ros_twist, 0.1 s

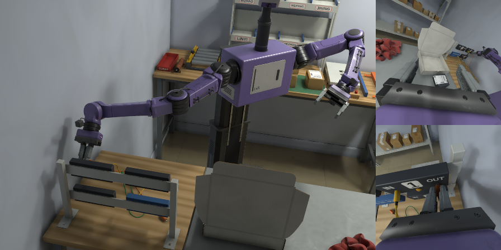R 152 -930 245, 53 -49 -69, -67 -74 0, 12. L 459 54 397, 31 -92 -25, -87 -38 32, 94. Base. Camera 1416 -1246 1222, -72 45 -53, 51 86 4

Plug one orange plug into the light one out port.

right_twist: {linear: {x: 0.017, y: -0.019, z: 0.002}, angular: {x: 0.00, y: 0.00, z: 0.00}}
right_gripper: {position: 0.000}
left_twist: {linear: {x: 0.000, y: 0.000, z: 0.000}, angular: {x: 0.00, y: 0.00, z: 0.00}}
left_gripper: {position: 0.094}
cmd_vel: {linear: {x: 0.000, y: 0.000}, angular: {z: 0.00}}
